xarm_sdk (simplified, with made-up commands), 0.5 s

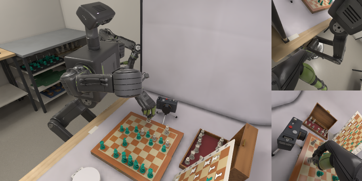R 344 -71 849, 1 1 -100, 92 -38 1, 2, tips 14 38 124, 24 56 126, 6 55 125, -10 42 57, -22 41 52. L -15 347 855, -85 -20 -48, -49 63 60, 96, tips 15 12 123, 21 -106 124, 4 -106 125, -13 -107 122, -28 -104 102. Base. Camera 528 -740 1453, -30 78 -55, 94 35 -1
right.set_servo_cartesian([344.1, -71.3, 849.3, 179.6, -0.5, 67.4])
right.set_gripper_position(21)
right.move_thumb(14.2, 38.0, 124.1)
right.move_index(23.9, 55.8, 125.6)
right.move_middle(5.8, 54.9, 124.8)
right.move_ring(-9.9, 41.9, 57.4)
right.move_little(-21.8, 41.4, 51.8)
left.set_servo_cartesian([-15.4, 347.1, 855.3, 128.7, -39.7, -103.6])
left.set_gripper_position(850)
left.move_thumb(15.0, 12.0, 123.1)
left.move_index(21.1, -105.7, 124.2)
left.move_middle(4.0, -106.2, 125.3)
left.move_ring(-12.6, -106.9, 121.5)
left.move_little(-28.2, -104.4, 102.2)
base.move(0.0, 0.0, 0.0)

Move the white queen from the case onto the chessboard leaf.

right.set_servo_cartesian([344.8, -73.9, 838.9, 179.8, -0.5, 67.4])
right.set_gripper_position(0)
right.move_thumb(15.4, 45.3, 121.7)
right.move_index(23.1, 50.7, 123.9)
right.move_middle(5.8, 52.8, 123.8)
right.move_ring(-10.0, 41.3, 57.8)
right.move_little(-21.5, 41.4, 51.7)
left.set_servo_cartesian([-15.4, 346.9, 855.4, 128.6, -39.7, -103.6])
base.move(-0.1, 0.0, 0.0)
